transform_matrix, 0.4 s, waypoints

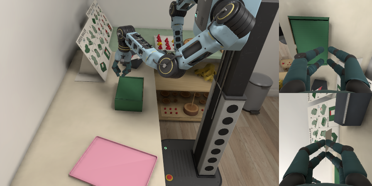R 330 -311 901, 95 -29 -12, -12 2 -99, 0, tips 18 -5 130, 19 6 130, -19 6 130, -19 -5 131. L 461 -47 933, 10 0 -99, 99 -4 10, 8, tips 19 13 130, 19 -11 130, -19 -11 130, -19 11 130. Base. Camera 403 960 1558, -3 -80 -60, -100 1 5
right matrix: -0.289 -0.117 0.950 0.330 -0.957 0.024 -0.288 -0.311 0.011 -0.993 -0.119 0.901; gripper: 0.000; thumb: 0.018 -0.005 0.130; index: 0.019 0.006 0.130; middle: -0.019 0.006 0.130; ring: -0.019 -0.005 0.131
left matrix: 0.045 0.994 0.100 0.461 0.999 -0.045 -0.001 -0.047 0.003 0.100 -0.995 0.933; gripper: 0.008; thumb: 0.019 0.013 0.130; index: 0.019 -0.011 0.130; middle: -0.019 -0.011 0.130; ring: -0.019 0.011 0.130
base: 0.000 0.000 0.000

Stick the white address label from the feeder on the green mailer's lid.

right matrix: -0.167 -0.146 0.975 0.346 -0.986 0.018 -0.166 -0.193 0.007 -0.989 -0.147 0.901; thumb: 0.018 0.006 0.125; index: 0.019 -0.011 0.121; middle: -0.019 -0.011 0.120; ring: -0.019 0.012 0.121
left matrix: 0.045 0.994 0.100 0.460 0.999 -0.045 -0.001 -0.048 0.004 0.100 -0.995 0.933; gripper: 0.014; thumb: 0.019 0.015 0.131; index: 0.019 -0.015 0.131; middle: -0.019 -0.015 0.131; ring: -0.019 0.015 0.131
